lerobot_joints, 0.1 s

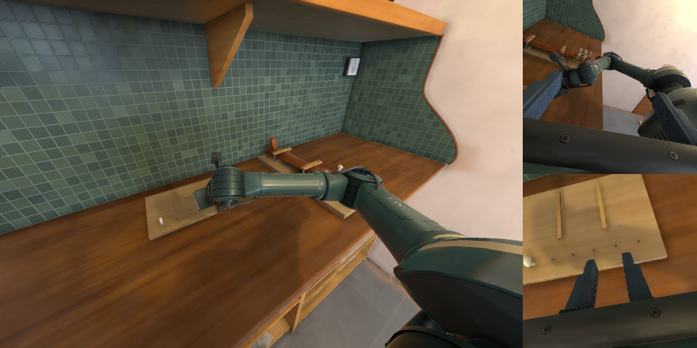R joints 73 34 -75 115 -145 85 70, 537 -86 89, 73 7 -68, 11 -99 1, 30. L joints 53 46 0 115 -51 79 -7, 347 164 381, 2 -99 -13, -98 -5 19, 110. Torso joints 420. Base. Head -26 32. Camera 110 -40 428, 76 -37 -53, -44 -90 0
{"right_j1.pos": 73.3, "right_j2.pos": 34.2, "right_j3.pos": -75.4, "right_j4.pos": 115.4, "right_j5.pos": -144.8, "right_j6.pos": 84.8, "right_j7.pos": 69.5, "right_grip.pos": 27, "left_j1.pos": 53.2, "left_j2.pos": 45.6, "left_j3.pos": -0.3, "left_j4.pos": 115.5, "left_j5.pos": -51.2, "left_j6.pos": 78.7, "left_j7.pos": -6.5, "left_grip.pos": 100, "t1.pos": 420.1, "forward.pos": 0.0, "left.pos": 0.0, "turn_left.pos": 0.0, "pan.pos": -26.0, "tilt.pos": 32.0}

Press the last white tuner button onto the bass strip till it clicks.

{"right_j1.pos": 73.2, "right_j2.pos": 24.5, "right_j3.pos": -77.0, "right_j4.pos": 108.2, "right_j5.pos": -147.8, "right_j6.pos": 86.3, "right_j7.pos": 71.4, "right_grip.pos": 27, "left_j1.pos": 53.2, "left_j2.pos": 45.6, "left_j3.pos": -0.2, "left_j4.pos": 115.5, "left_j5.pos": -51.2, "left_j6.pos": 78.7, "left_j7.pos": -6.5, "left_grip.pos": 100, "t1.pos": 420.1, "forward.pos": 0.0, "left.pos": 0.0, "turn_left.pos": 0.0, "pan.pos": -26.0, "tilt.pos": 31.9}
